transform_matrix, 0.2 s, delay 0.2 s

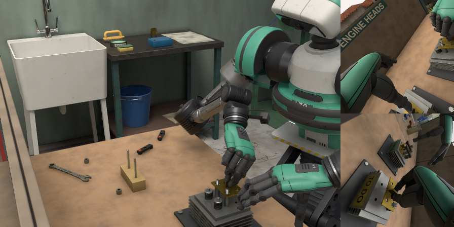R 416 1 909, 45 -9 -89, 31 95 6, 0, tips 15 39 124, 17 54 125, 7 44 65, -10 42 58, -22 41 53. L 503 189 965, 24 -26 -94, -57 75 -35, 96, tips 15 12 123, 21 -106 124, 4 -106 125, -13 -107 122, -28 -104 102. Base. Camera 1060 577 1441, -58 -72 -38, -78 63 -2
right matrix: -0.838 0.308 0.450 0.416 0.300 0.950 -0.092 0.001 -0.456 0.057 -0.888 0.909; gripper: 0.000; thumb: 0.015 0.039 0.124; index: 0.017 0.054 0.125; middle: 0.007 0.044 0.065; ring: -0.010 0.042 0.058; little: -0.022 0.041 0.053
left matrix: -0.788 -0.568 0.239 0.503 -0.615 0.746 -0.255 0.189 -0.034 -0.348 -0.937 0.965; gripper: 0.096; thumb: 0.015 0.012 0.123; index: 0.021 -0.106 0.124; middle: 0.004 -0.106 0.125; ring: -0.013 -0.107 0.122; little: -0.028 -0.104 0.102
base: 0.000 0.000 0.000

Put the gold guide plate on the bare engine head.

right matrix: -0.836 0.307 0.455 0.416 0.302 0.949 -0.086 0.001 -0.458 0.066 -0.886 0.906; thumb: 0.016 0.047 0.122; index: 0.018 0.047 0.123; ring: -0.011 0.043 0.058; little: -0.021 0.041 0.053
left matrix: -0.788 -0.567 0.239 0.503 -0.615 0.746 -0.255 0.189 -0.034 -0.348 -0.937 0.965
